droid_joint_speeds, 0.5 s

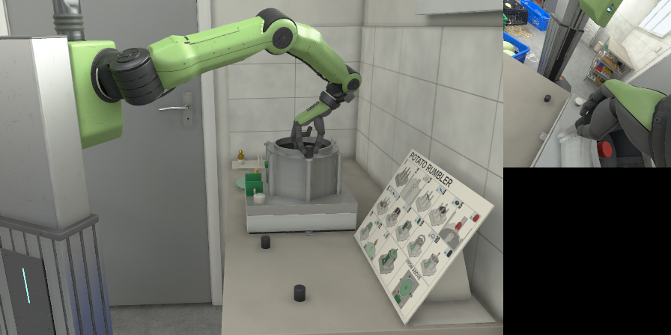R joints -62 137 57 86 31, 469 -436 1016, 2 0 -100, -42 91 -1, 20, tips 16 25 125, 24 58 126, 7 62 125, -10 40 66. Torso joints 712. Base. Camera -752 -857 1360, 86 42 -30, 44 -90 -2

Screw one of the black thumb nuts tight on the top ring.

[0.15, -0.11, 0.18, -0.24, 0.29, 1.00, 0.016, 0.088, -0.066, -0.010, -0.048, -0.028, -0.004, -0.050, -0.033, 0.000, 0.000, -0.009, 0.000, 0.000, 0.000, 0.000]
